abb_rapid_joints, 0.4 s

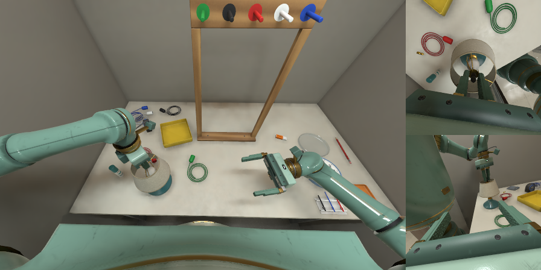R joints 2 50 -25 104 -72 85 -123, 288 -158 220, -16 98 -8, 99 16 -3, 110. L joints 58 56 -72 130 106 -114 -118, 328 222 211, -1 0 -100, -73 -68 1, 20. Torso joints 421. Base. Camera 115 1 670, 61 1 -80, 2 -100 0
T_ROB_R: MoveAbsJ [2.3,49.9,-25.2,103.8,-71.9,85.1,-122.7], vmax, fine, tool0;
T_ROB_R: g_MoveTo 110.0;
T_ROB_L: MoveAbsJ [58.2,56.1,-71.7,130.5,106.1,-114.2,-118.5], vmax, fine, tool0;
T_ROB_L: g_MoveTo 20.2;
Set_torso [420.8];
Set_base [0.0,0.0,0.0];

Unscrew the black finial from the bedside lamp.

T_ROB_L: MoveAbsJ [57.6,55.9,-70.9,130.5,106.4,-115.1,-131.6], vmax, fine, tool0;
